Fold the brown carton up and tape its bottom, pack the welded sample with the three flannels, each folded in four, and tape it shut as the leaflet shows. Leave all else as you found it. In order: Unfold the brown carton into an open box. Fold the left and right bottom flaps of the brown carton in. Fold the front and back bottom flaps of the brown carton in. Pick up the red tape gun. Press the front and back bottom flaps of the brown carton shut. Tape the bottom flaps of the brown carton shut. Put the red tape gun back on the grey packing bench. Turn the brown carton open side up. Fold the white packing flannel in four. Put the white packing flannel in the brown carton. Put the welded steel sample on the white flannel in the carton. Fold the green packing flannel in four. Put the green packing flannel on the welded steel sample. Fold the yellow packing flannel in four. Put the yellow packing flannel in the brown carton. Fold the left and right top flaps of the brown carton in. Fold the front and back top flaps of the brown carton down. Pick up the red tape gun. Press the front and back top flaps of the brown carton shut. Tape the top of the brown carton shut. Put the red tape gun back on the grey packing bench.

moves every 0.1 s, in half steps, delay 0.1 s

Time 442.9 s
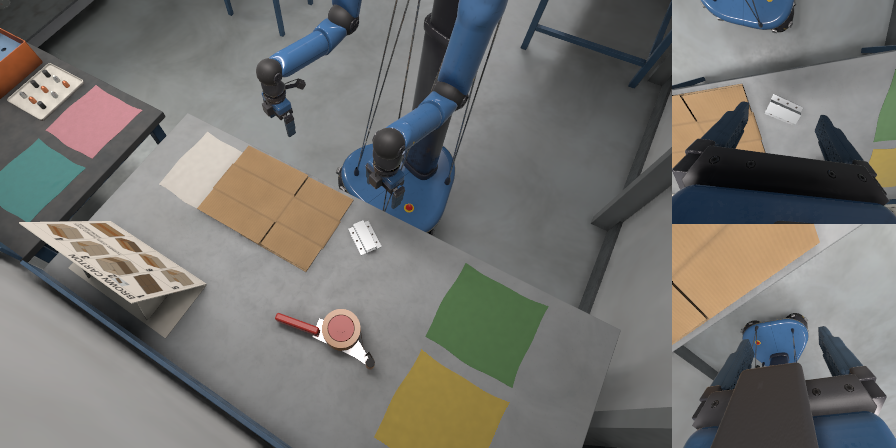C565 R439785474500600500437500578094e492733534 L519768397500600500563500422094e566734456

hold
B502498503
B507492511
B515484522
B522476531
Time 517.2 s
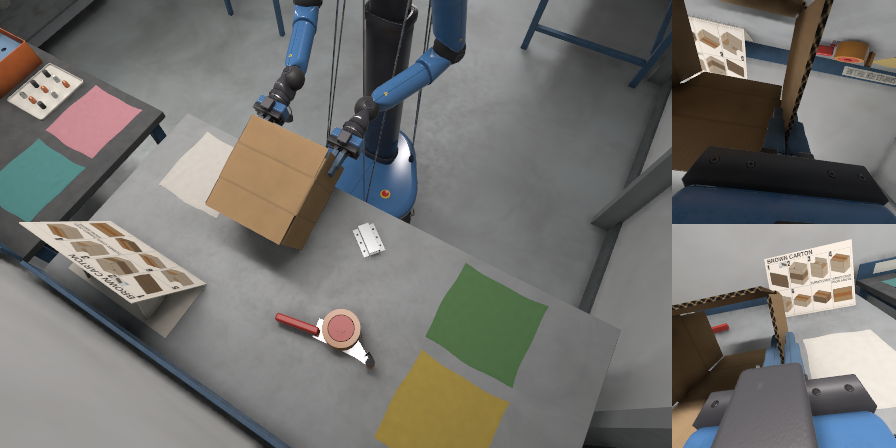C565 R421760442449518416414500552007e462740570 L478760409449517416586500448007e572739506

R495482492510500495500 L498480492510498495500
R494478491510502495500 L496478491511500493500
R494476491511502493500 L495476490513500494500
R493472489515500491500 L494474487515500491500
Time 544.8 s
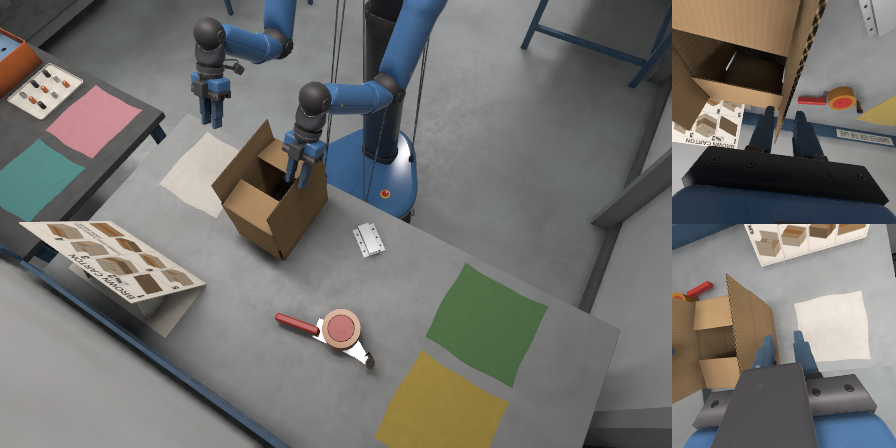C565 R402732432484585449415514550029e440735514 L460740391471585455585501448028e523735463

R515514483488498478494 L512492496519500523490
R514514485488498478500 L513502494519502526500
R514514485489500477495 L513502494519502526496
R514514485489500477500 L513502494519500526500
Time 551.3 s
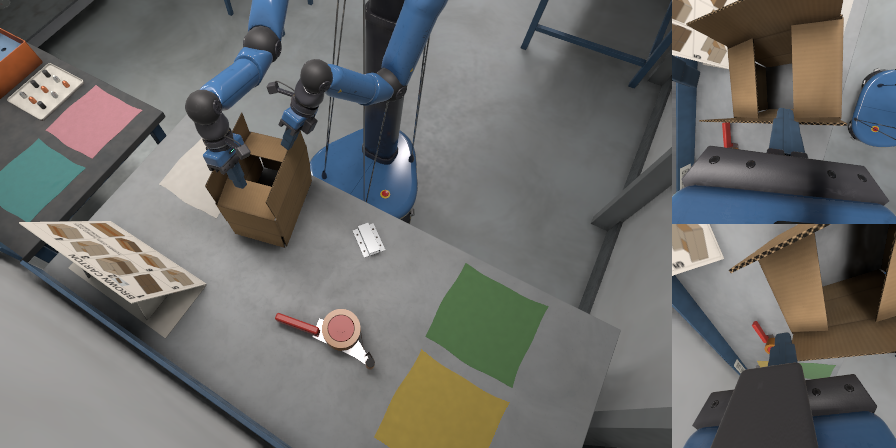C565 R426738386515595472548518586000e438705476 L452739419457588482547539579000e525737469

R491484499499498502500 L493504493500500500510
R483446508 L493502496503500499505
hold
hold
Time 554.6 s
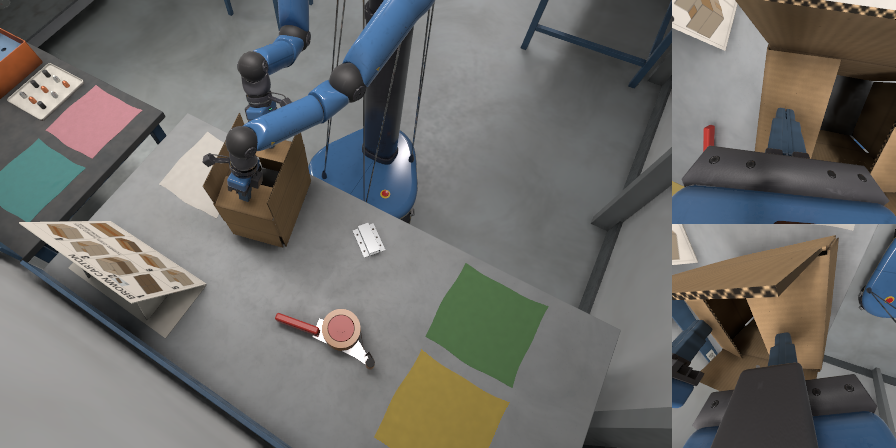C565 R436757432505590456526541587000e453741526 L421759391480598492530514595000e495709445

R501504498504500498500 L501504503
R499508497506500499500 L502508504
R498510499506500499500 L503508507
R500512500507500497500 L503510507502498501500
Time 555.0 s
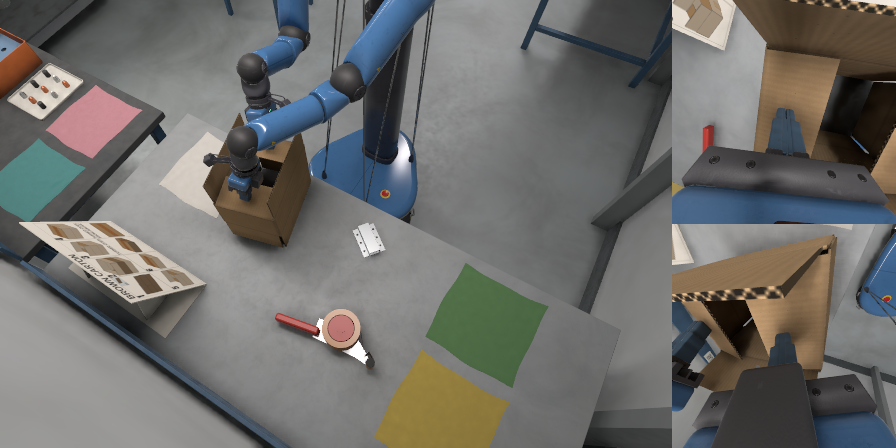C565 R436758432506591459527539588000e452740525 L422760391480598492530514595000e496710446

R500510500508500498500 L503510507
R501512498508500498500 L504508505
R501512498507500497500 L502508504
R501512498507500497500 L501510506
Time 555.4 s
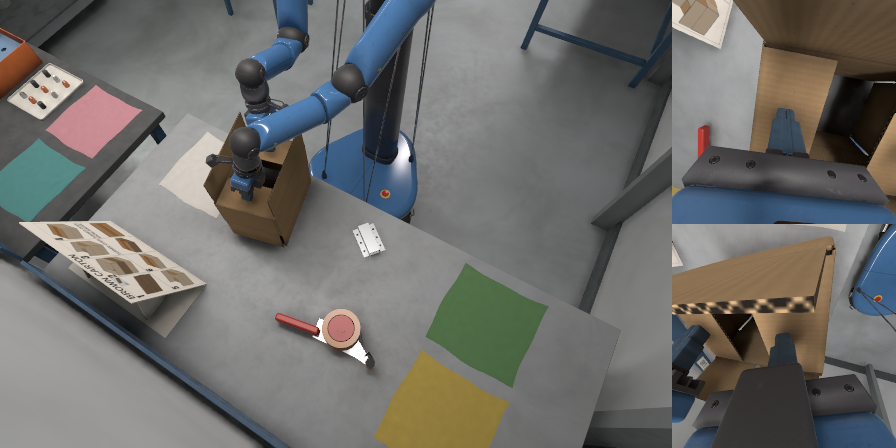C565 R436761431507593464527533590000e452740522 L422762392479598492529513595000e497711447

R501512498508500498500 L503512507
R501510498508500498500 L503510507
R501510498507500497500 L502510504
R500512500507498497500 L501512503
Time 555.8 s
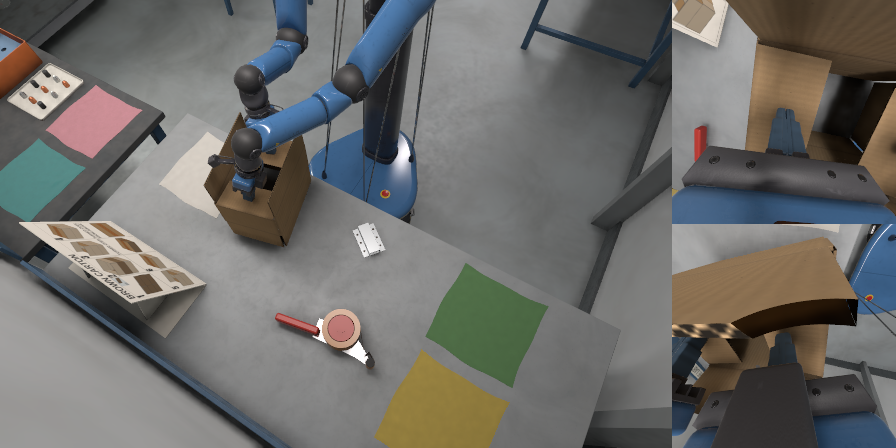C565 R436763431509595469528527592000e451739520 L423764393479598492529513595000e497713448

R500512500508498498500 L501514503500500500500
R500512500508500498500 L501512503
R500512500508500498500 L500512500
R500514500509500496500 L500514500
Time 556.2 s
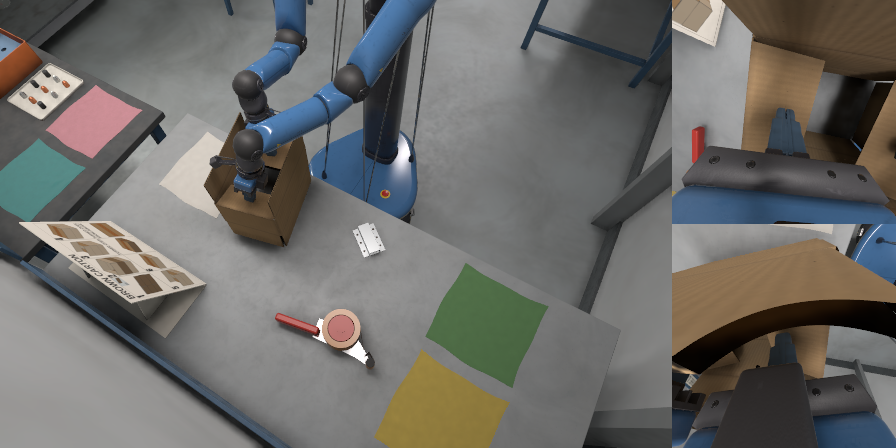C565 R437766431511596475528521594000e450738517 L423766394479597492529514595000e498713448

R500514500507500497500 L500514500
R500514500507500497500 L499514497
R500512500507500497500 L499514497
R500512500506500499500 L499512497
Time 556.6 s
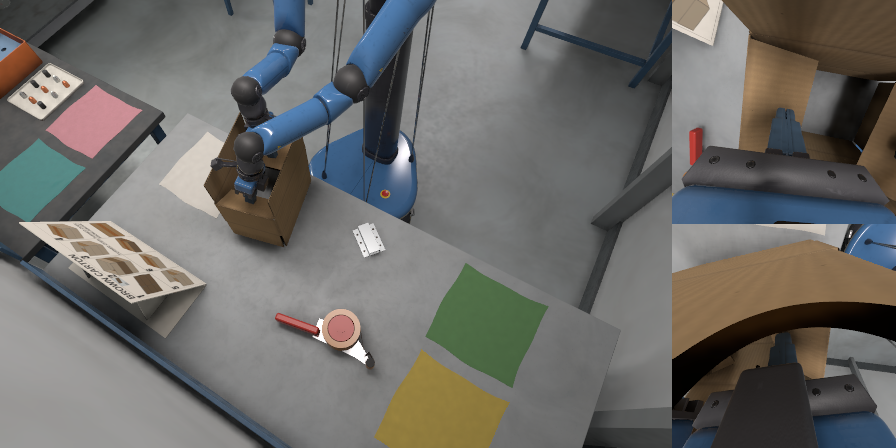C565 R437768432513597481528514595000e450737515 L423769394479597492529514595000e498713448

R500514500506500499500 L499514497
R499514502506500499500 L499514494
R499514502506500499500 L499512494
R500514500507500497500 L499512494
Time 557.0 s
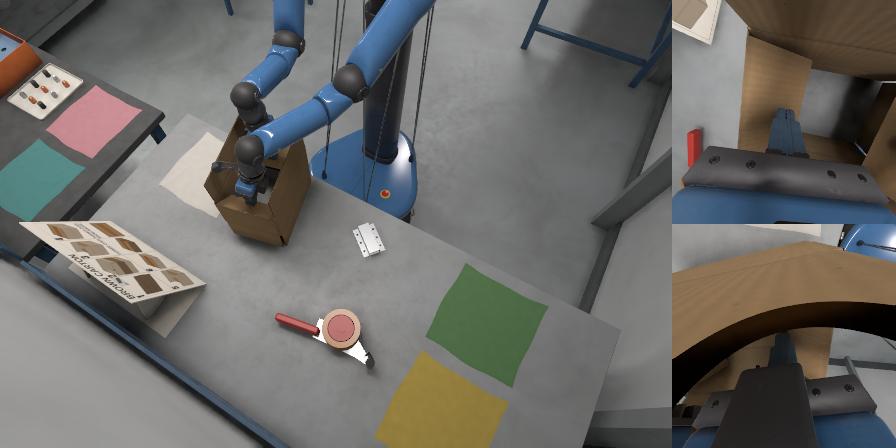C565 R437771432514598485529510595000e449736514 L423771393479597492529514595000e497713447

R501512503506500499500 L499514494
R501512506 L498516496
R503512507 L499514497
R501512506501500498500 L499514494
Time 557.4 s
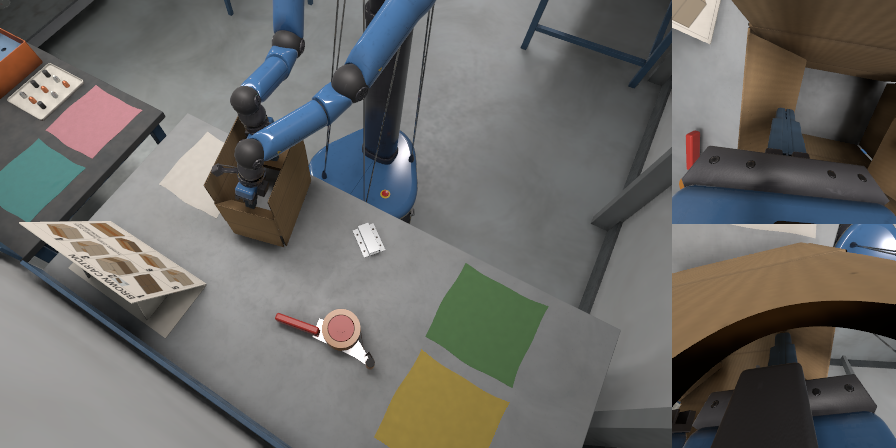C565 R437773432515598489529506596000e449736513 L422773392479598492529514595000e497711447

R502512508 L499514494
R502510508 L498512492
R502510508 L497510489
R502510508 L497508489
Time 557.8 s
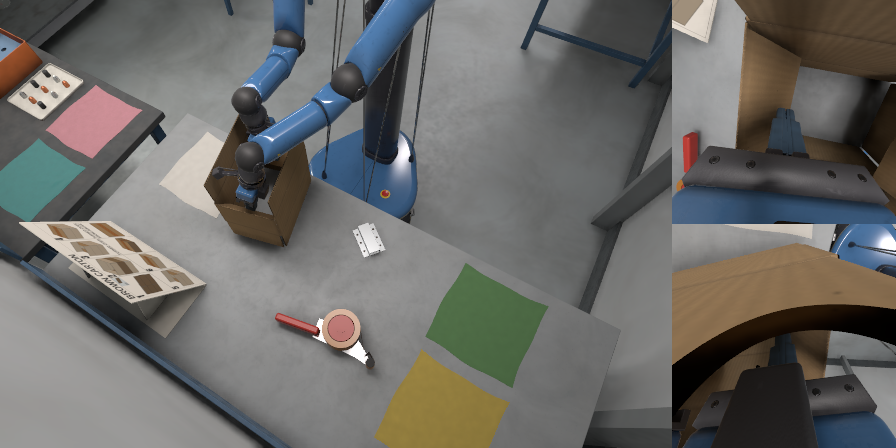C565 R437775434516598490529505596000e449737514 L422775392479598492529514595000e496710446

R504510509 L496508491
R504508509 L496508491
R502506508 L498504492
hold
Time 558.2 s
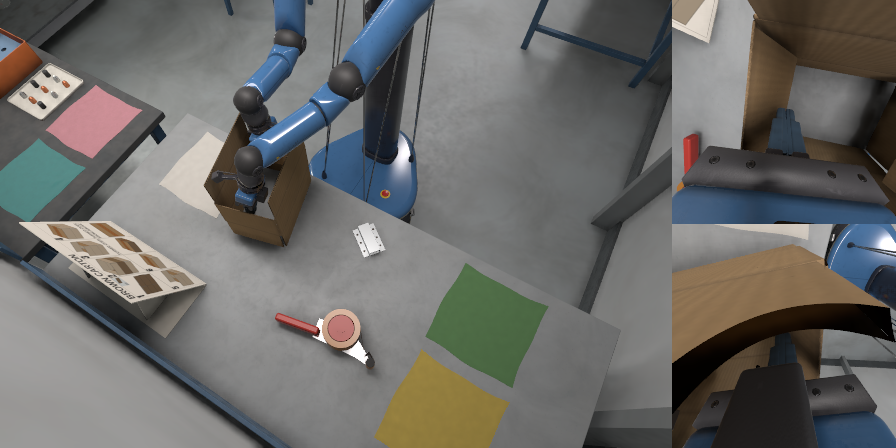C565 R438776436516598490529505596000e450738516 L421777389479598492529513595000e494707444

L500502496
hold
hold
R497496493 L502494504
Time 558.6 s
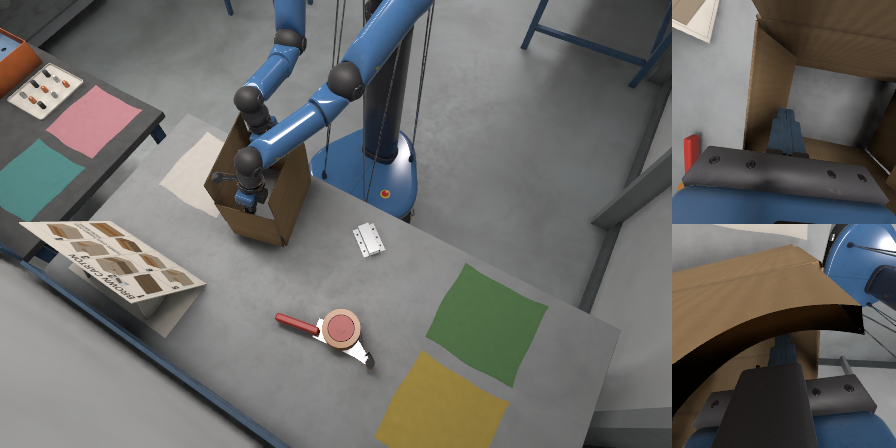C565 R438776436516598490529505596000e450738517 L421777389479598493529513595000e494707444

R494486482 L505484510
R493470477496500502500 L506468518
R494458475490500505500 L505454522
R496450483480500506500 L506444518
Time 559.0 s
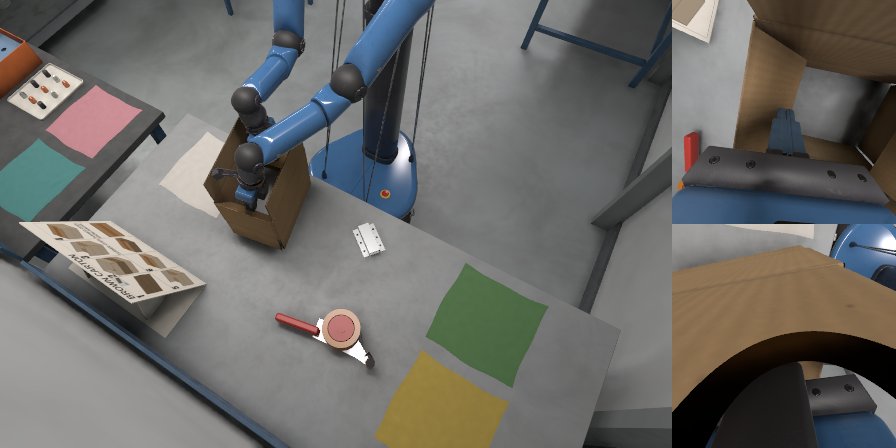C565 R437773433515598489529507596000e449737514 L422774391479598493529513595000e496711446

R498444492471500508500 L504436509
R500450500469500509500 L499432497
R500454504469500509500 L498432487501500503500
R496448502471500505500 L503432488501500506500
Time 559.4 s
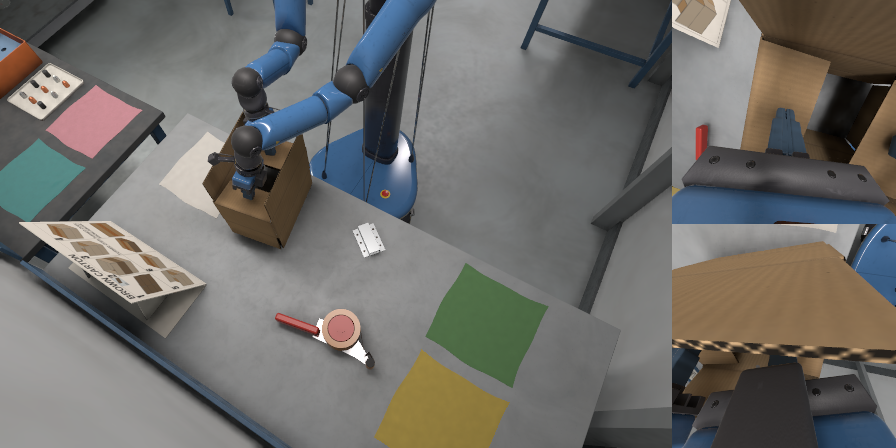C565 R436762430509595470528527592000e451738519 L423760393479597492529514595000e497713447

R491438499473502502500 L510432495502498508500
R486432496483502497500 L516432501503498511500
R483430494492500490500 L518434504503500514500
R477430491497500486500 L525438506504500517500
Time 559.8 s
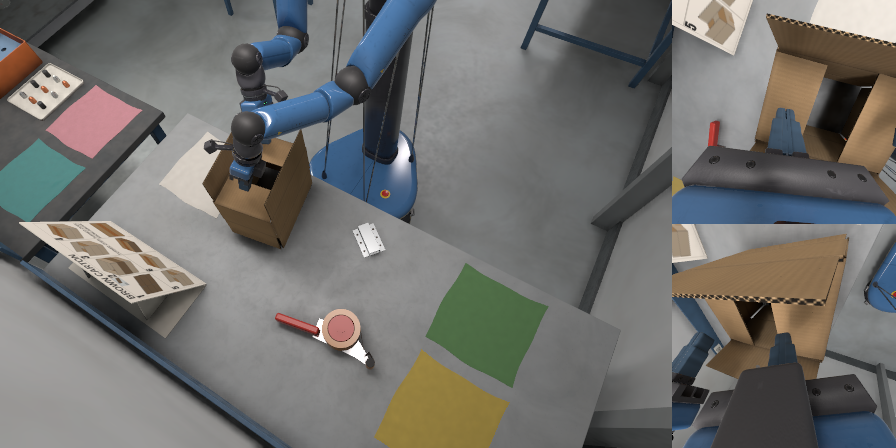C565 R435751431507588453528543586000e451740523 L424747392474596493527514595000e499713446

R471436489499502483500 L534448509504498517500
R460450485498502480500 L547466515505498519500
R448464482499502476500 L557482519506498525500
R440478479498502473500 L562492522506498525500
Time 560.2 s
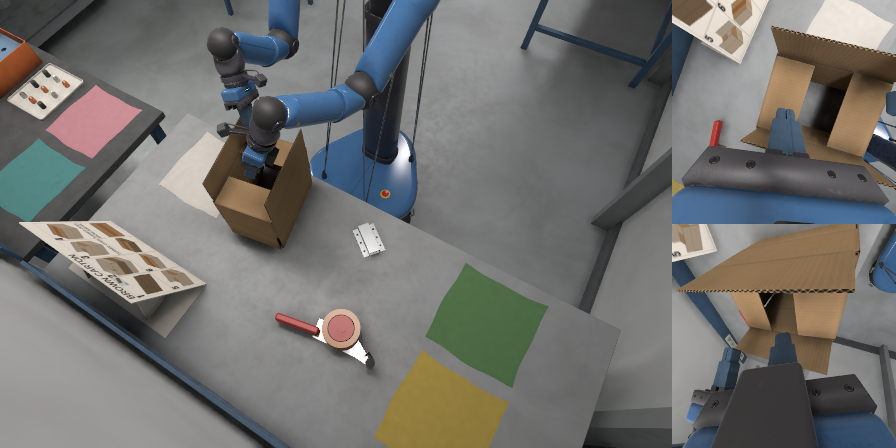C565 R429736428517585450533543584000e443736514 L431734394462592495524516596000e506719446

R435490479497502475500 L563494520506498525500
R434496481497502475500 L562498522506498525500
R436496482496502472500 L559502522507498523500
R442502487497502475500 L552508523506498520500
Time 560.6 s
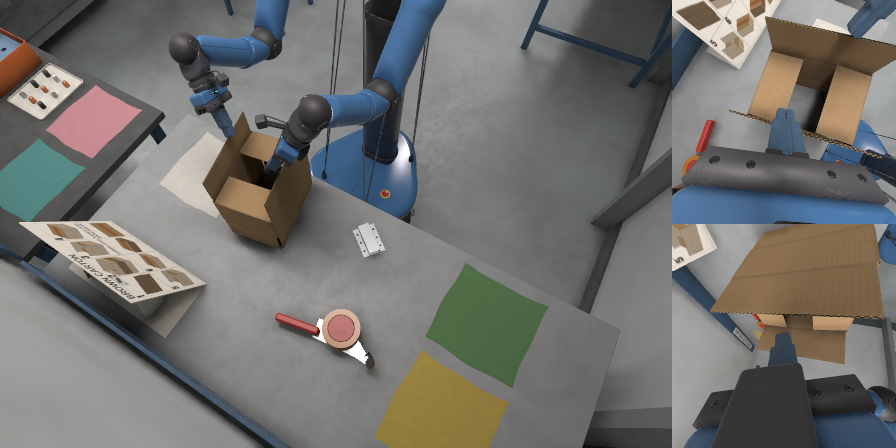C565 R415732424533580449542536583000e431730508 L445732398445583497520516597000e520729452

R450510493497502479500 L543512522504498517500
R464512497496502483500 L532510517502498513500
R474510500498500487500 L522506514502500508500
L512504507502500504500
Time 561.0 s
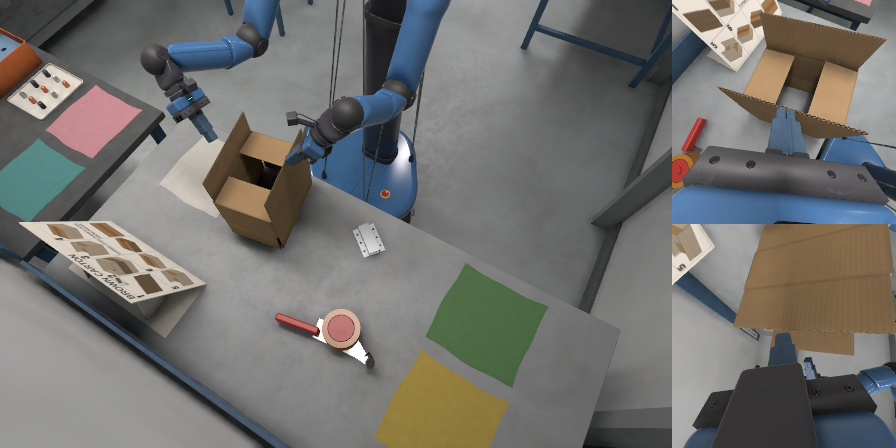C565 R403733421546571447550529582000e423726507 L456734403433575499515516598000e531736460

hold
R500500500
R500500500500502500500
hold
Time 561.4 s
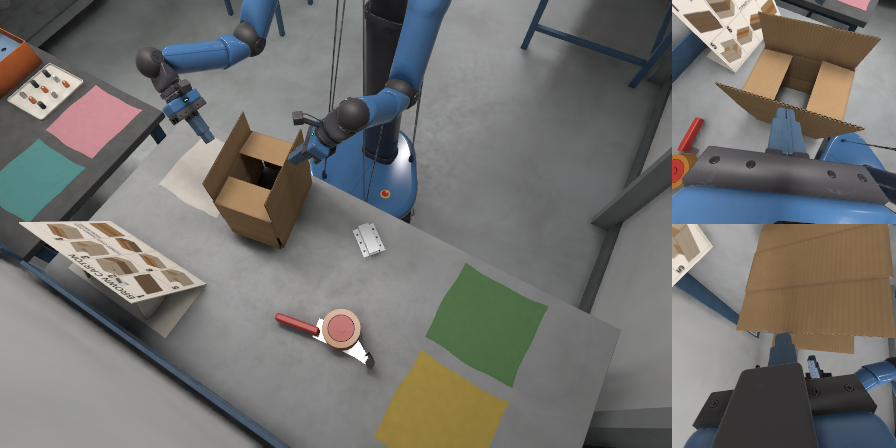C565 R401734421549569446550528582000e422725507 L458734404431572499515515598000e533737461

hold
R502510501 L500510500500502500500
R502524501500502500500 L499524497
R504536500500504500500 L499536497500502500500
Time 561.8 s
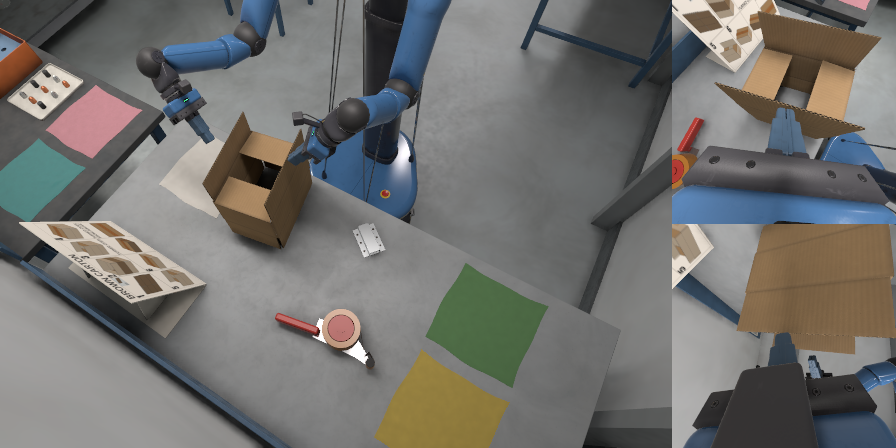C565 R401735421549569446551528581000e422726507 L457735404431573500515515598000e533737461

R506544501500504500500 L498544496500504500500
R505546503500504500500 L499546494500506500500
R505544503500504500500 L498544496
R513530498 L490530501500502500500
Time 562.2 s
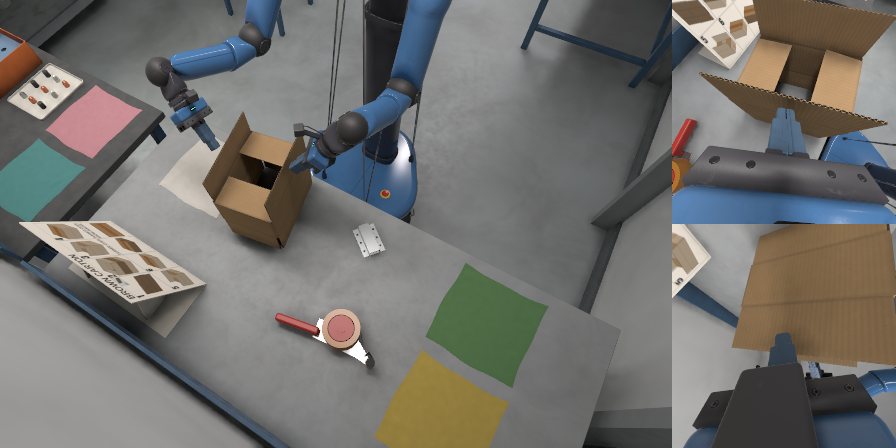C565 R402744421547568445554527580000e425729510 L457744403431573502519515597000e534738463

R519514495 L482514506
R514504497 L488504504
L496500502
hold
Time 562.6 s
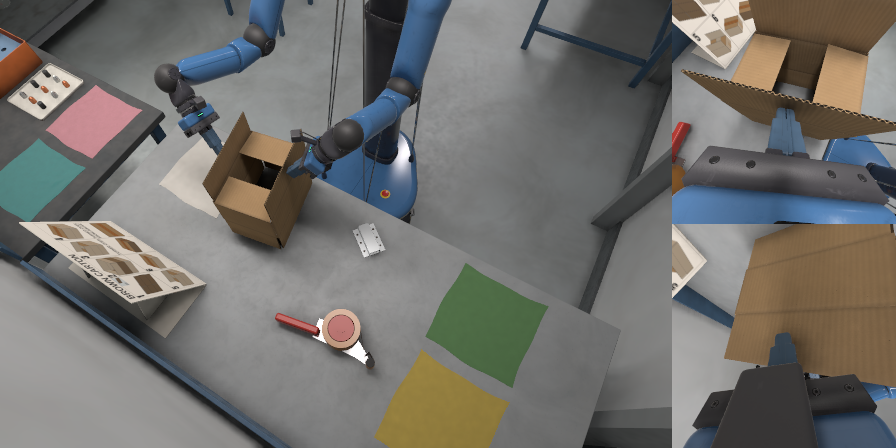C565 R405749421547569444554527579000e428730512 L454749404431573503520515597000e534738464

hold
hold
R503500499 L497500501
R508500498501500503500 L493500503
R511500497 L491500504498500499500
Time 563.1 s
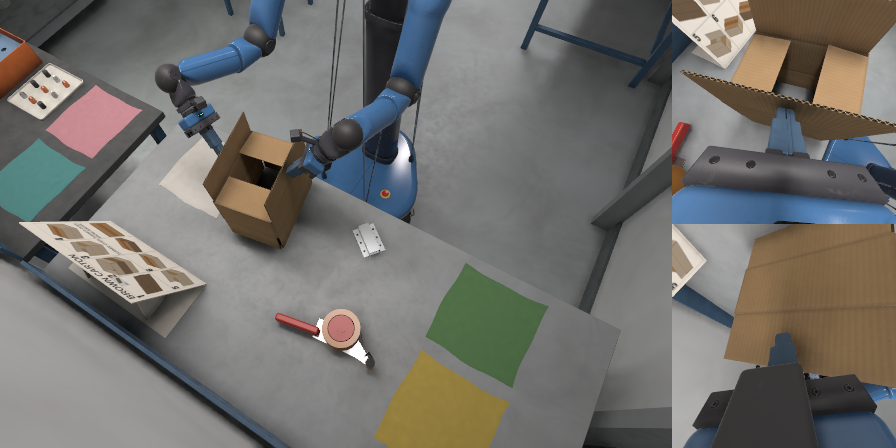C565 R405749421547569444554528579000e428730512 L454749404431573503520515597000e534738464

R511500497 L489500503
R511500497 L488500504
R512502496 L489500507
R512502496500500500500 L489502507499500497500
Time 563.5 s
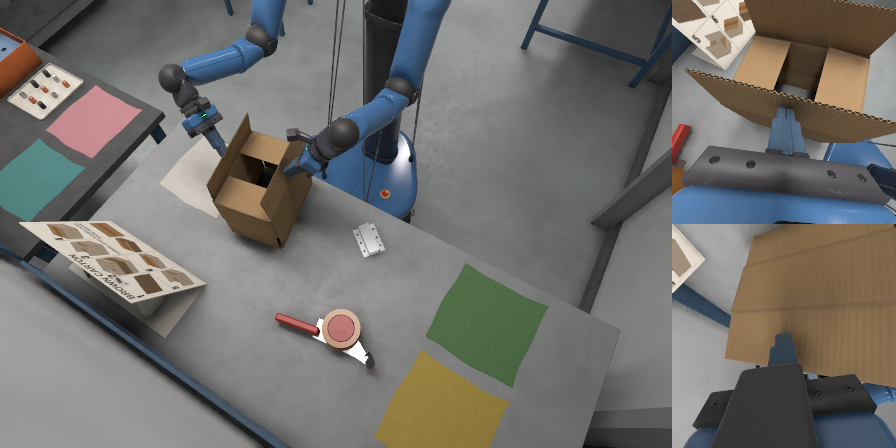C565 R407749420546569444554528579000e429731512 L452749404432573502519515597000e533738464

R513502494502500501500 L487502506
R515502495 L487502506
R515504495500500500500 L485504505
R515506495499500502500 L485506505
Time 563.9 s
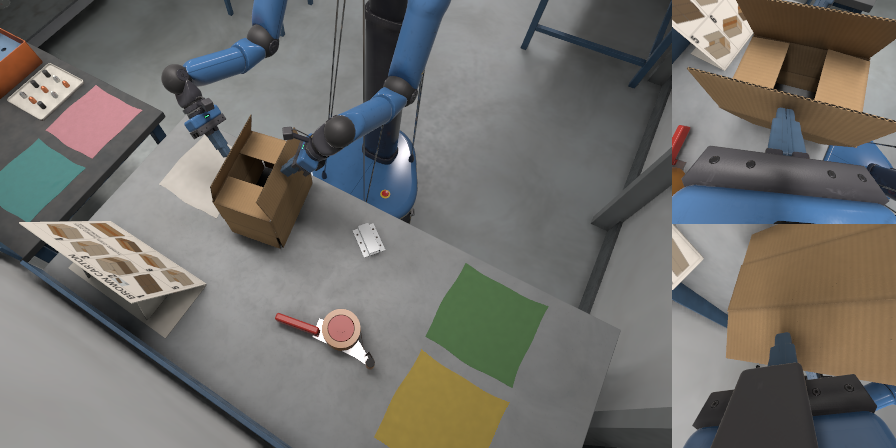C565 R409749420545570445554528579000e430731512 L450749405433574502519516597000e532738464

R516506493 L487506506
R516506493 L487506506499500497500
R515506495502500501500 L487506506
R515508495 L485508505
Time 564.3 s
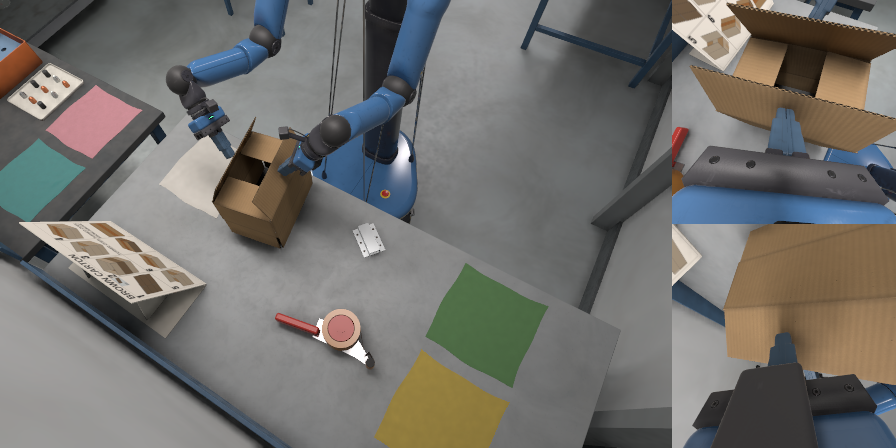C565 R411750419544570444554529579000e432732512 L448750406433575501520516597000e531737464

R515508495 L485508505
R515510495 L488508504
R515510495502498501500 L486508503499500497500
R515508495 L485508505
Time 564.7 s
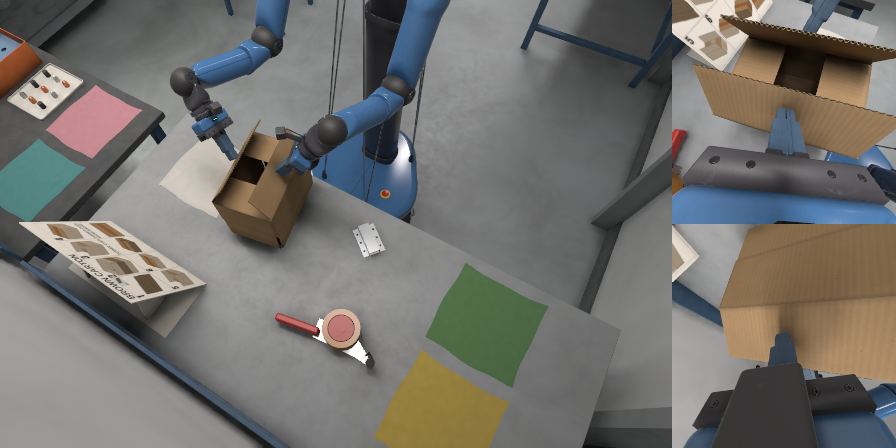C565 R413751418543571444554529579000e433732512 L446751407434575501520516597000e530737464

R515506495 L485506505
R515504495 L485502505
R517502496 L485500505
R518500494500500500500 L484500507
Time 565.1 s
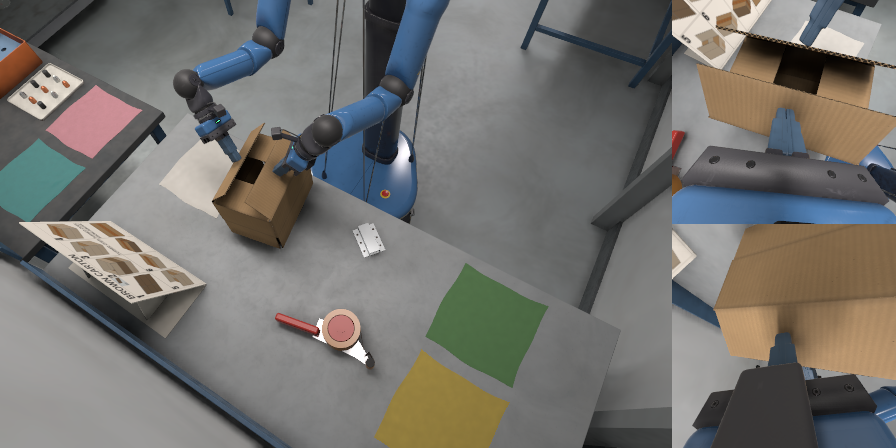C565 R415752417543572445553529579000e434733512 L444752407435576501520516597000e529737464

R518500494 L484498507500500500500
R518498494500498500500 L484498507
R518498494 L484498507
R518498494 L484498507
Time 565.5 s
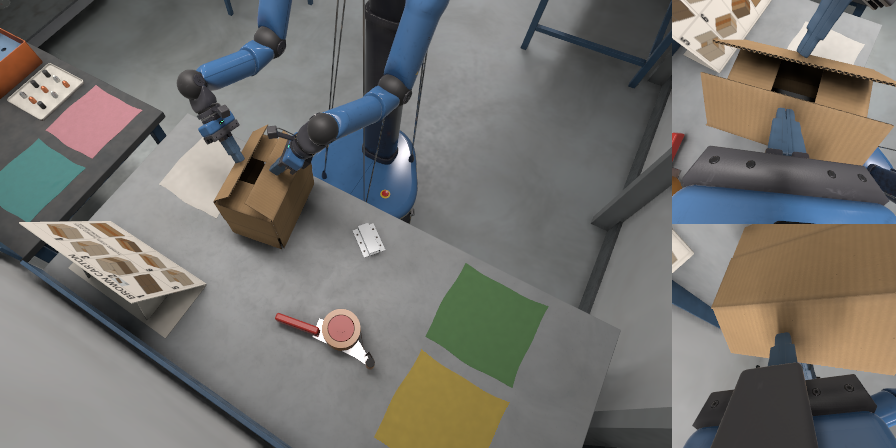C565 R418752416542572445553529580000e435733512 L442752408436577501520516597000e528737464

R518500494 L484498507
R515500495500500500500 L483500508
R515498495 L481498507
R518500494 L481498507500502500500
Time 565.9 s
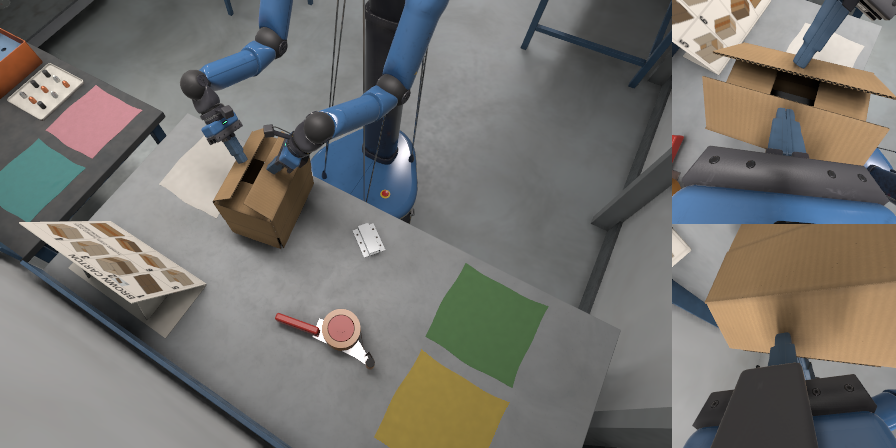C565 R420751416541573445553530579000e436733512 L439752409436577501520516597000e527736464

R518502494 L484500507
R518504494500498500500 L484504507
R518506494 L485508505
R518508494 L488508504500500500500
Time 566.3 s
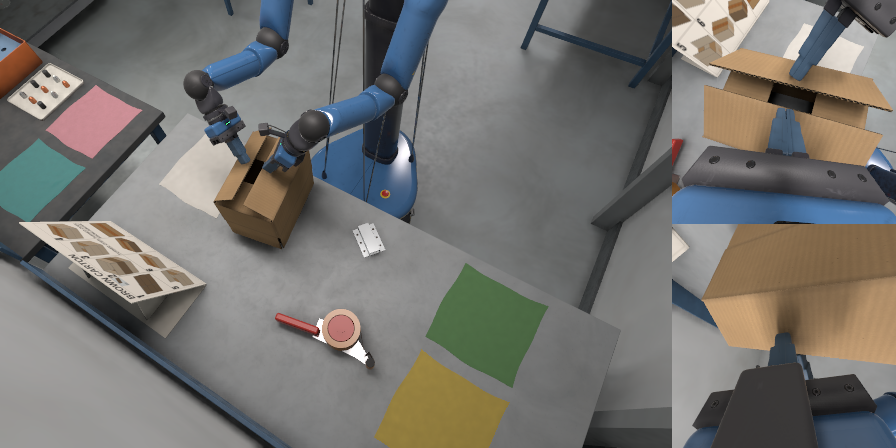C565 R422752415541573446552530580000e437733512 L437752410437577501521516596000e525736463

R515510495501500498500 L490508505
R512512496 L490510505
R510514495 L491514504500500500500
R510514495500500500500 L491514504
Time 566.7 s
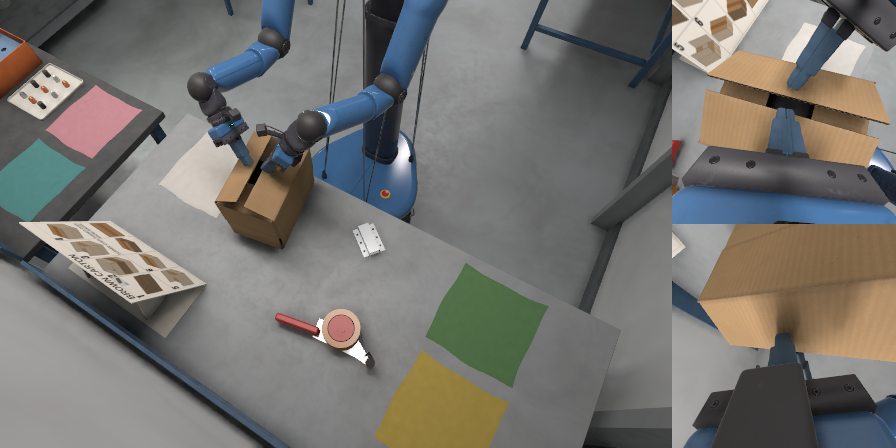C565 R424753414540574446553530580000e438734512 L435753410437578500521516596000e525735464

R509514496 L492514505
R509514496 L493514503500500500500
R509516496501498498500 L494516501
R508516495502498501500 L494514501
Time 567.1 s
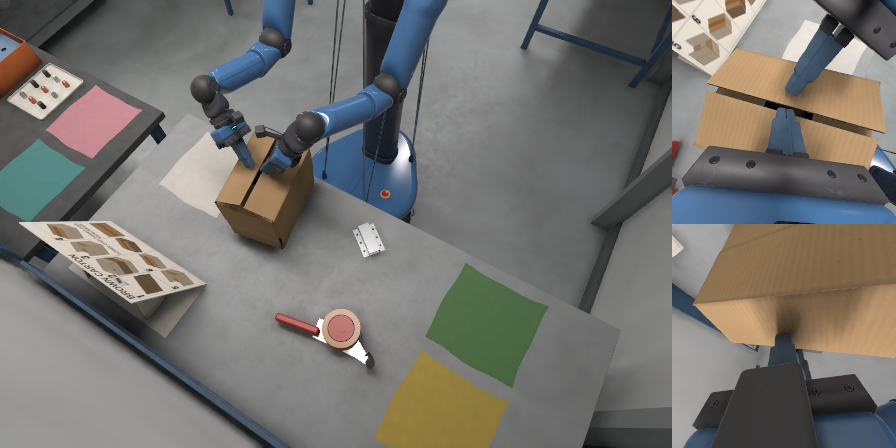C565 R424755414539574446552530580000e439734513 L434755411438578500521517596000e524736464

R507516497 L496514502501500498500
R507514497 L496514502
L496512502
hold
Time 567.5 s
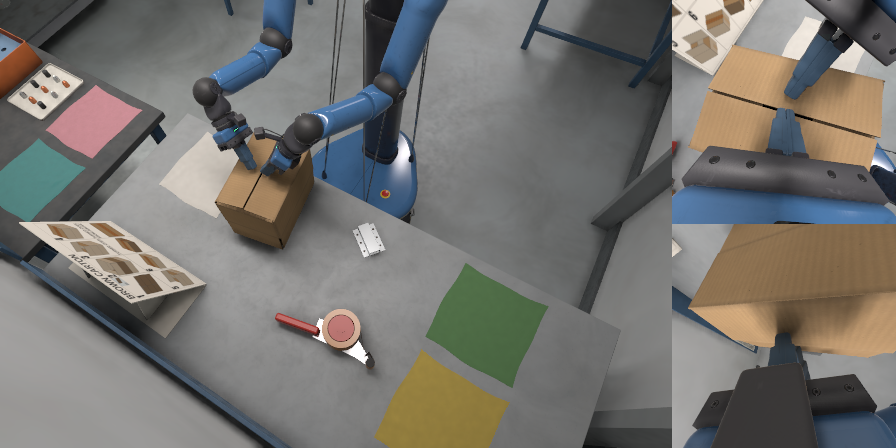C565 R425758414539575446552531580000e440734513 L434758411439579500521517596000e524736464

R504506498
hold
hold
R503500499 L500496500
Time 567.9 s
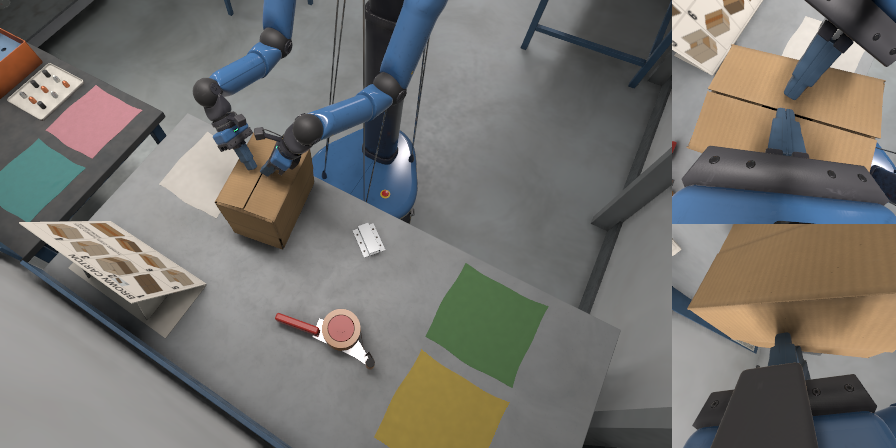C565 R425758414539575446552531580000e440734513 L434758411439579500521517596000e524736464

R500492500 L503488499
R497484501 L506478499
R493480503 L511472497
R491478504 L515470495
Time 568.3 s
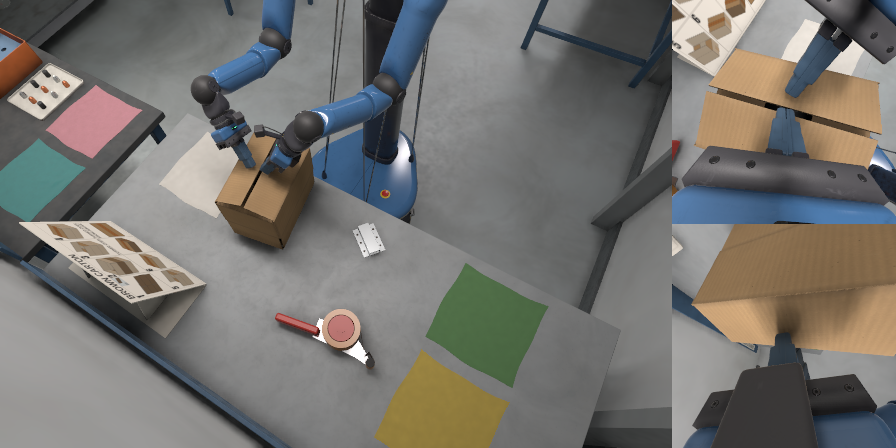C565 R425755414539575446552530580000e439734512 L435754410438579500521517596000e524735464

R488478504 L518472494
R483480504 L519474493
R482482506 L520476494
R485486505 L519480493
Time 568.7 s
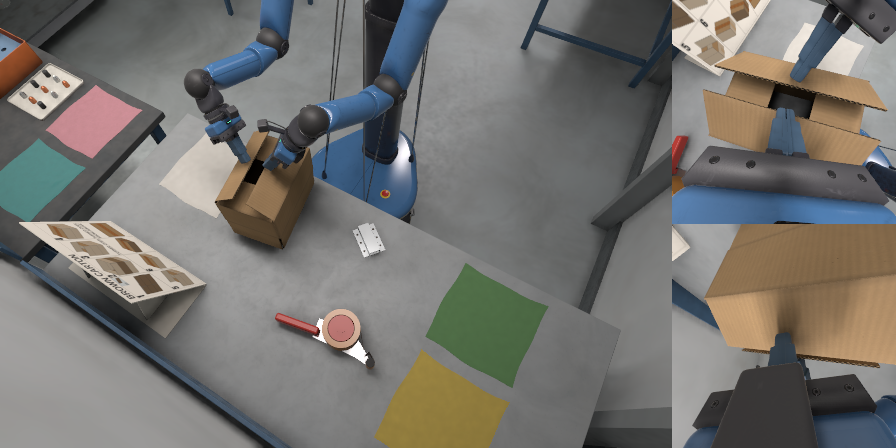C565 R422750415540575447552530580000e437733511 L439748409438579500521516596000e524735462

R485488505500500500510 L513484494500500500507
R483486508502502501507 L509486496
R478482512503506502511 L508484498500500500511
R467474519505510503500 L509476496
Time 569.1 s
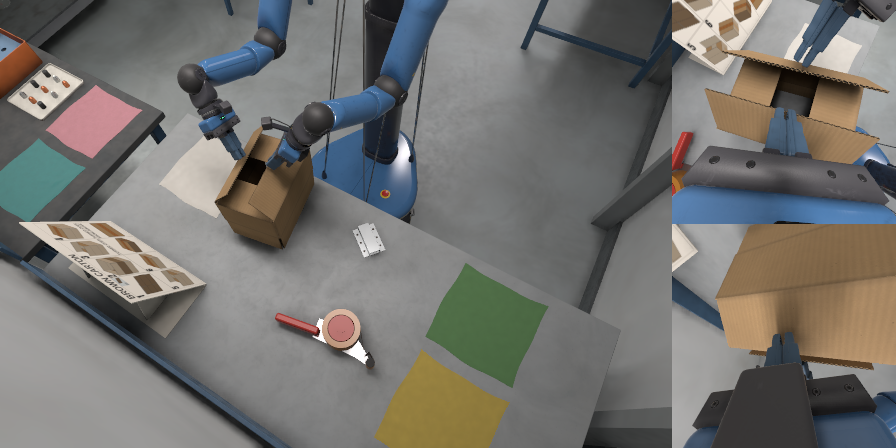C565 R419748416539575447552530580005e436732511 L441745408438579500521516596004e525735461

R453468527508514503510 L512470496500500500512
R440468536511518505500 L513470501
R430470541513520506520 L513474506500502500512
R426480544513520506500 L508480510502506501500
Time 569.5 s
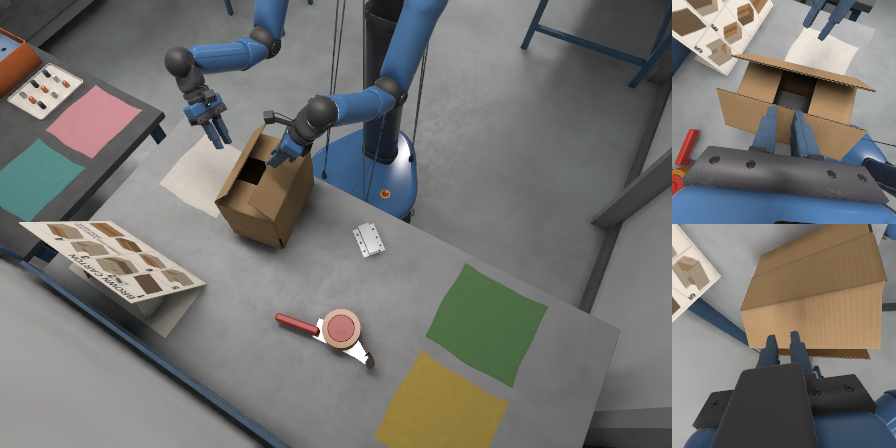C565 R406740423530580448561526575026e432731511 L444738408438579500521516596030e524734460

R423492544514520504505 L505486515501506503511
R420498545516522505500 L504492517501506503500
R419498547515522507506 L503496518502508504512
R421498548513522506500 L503496521502508504500
